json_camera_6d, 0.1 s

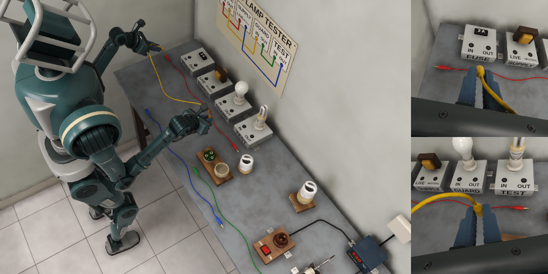R 11 -72 1547, 49 -16 86, 76 57 -33, 11. L -216 -400 1741, 67 5 74, 45 76 -46, 11. Base. Camera 1459, 4 -54 -84
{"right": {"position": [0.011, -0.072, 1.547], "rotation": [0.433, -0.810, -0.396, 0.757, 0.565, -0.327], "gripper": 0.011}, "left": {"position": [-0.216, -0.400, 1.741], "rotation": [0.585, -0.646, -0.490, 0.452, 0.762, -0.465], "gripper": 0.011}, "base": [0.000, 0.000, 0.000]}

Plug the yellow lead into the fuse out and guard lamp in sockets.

{"right": {"position": [0.013, -0.084, 1.559], "rotation": [0.434, -0.809, -0.396, 0.758, 0.565, -0.326], "gripper": 0.000}, "left": {"position": [-0.195, -0.399, 1.748], "rotation": [0.585, -0.646, -0.490, 0.451, 0.761, -0.466], "gripper": 0.000}, "base": [0.000, 0.000, 0.000]}
